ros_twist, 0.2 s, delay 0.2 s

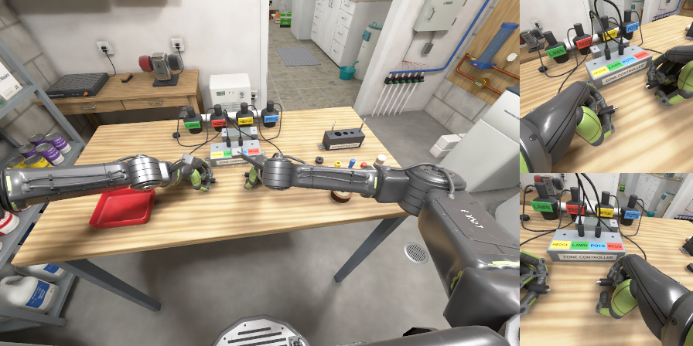R 538 -33 -4, 18 44 -88, 93 -38 0, 16, tips 17 25 106, 17 69 107, 7 44 73, -10 40 64, -22 40 57. L 533 88 -5, -5 -46 -88, -99 12 0, 2, tips 18 -35 105, 19 -58 107, 6 -45 62, -10 -43 56, -22 -42 51. Base. Camera 101 -10 504, 67 -9 -74, -13 -99 0

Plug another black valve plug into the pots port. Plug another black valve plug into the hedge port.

right_twist: {linear: {x: 0.001, y: -0.002, z: 0.013}, angular: {x: 0.00, y: 0.00, z: 0.00}}
right_gripper: {position: 0.002}
right_thumb: {thumb_x: 0.007, thumb_y: 0.078, thumb_z: -0.028}
right_index: {index_x: 0.013, index_y: -0.069, index_z: -0.031}
right_middle: {middle_x: 0.000, middle_y: 0.000, middle_z: -0.015}
right_ring: {ring_x: 0.000, ring_y: 0.000, ring_z: -0.019}
right_little: {little_x: 0.001, little_y: 0.002, little_z: -0.008}
left_twist: {linear: {x: 0.000, y: 0.000, z: 0.000}, angular: {x: 0.00, y: 0.00, z: 0.00}}
left_gripper: {position: 0.000}
left_thumb: {thumb_x: 0.001, thumb_y: -0.015, thumb_z: -0.007}
left_index: {index_x: 0.003, index_y: 0.013, index_z: -0.010}
left_middle: {middle_x: 0.000, middle_y: 0.000, middle_z: 0.000}
left_ring: {ring_x: 0.000, ring_y: 0.000, ring_z: 0.000}
left_little: {little_x: 0.000, little_y: 0.000, little_z: 0.000}
cmd_vel: {linear: {x: 0.000, y: 0.000}, angular: {z: 0.00}}
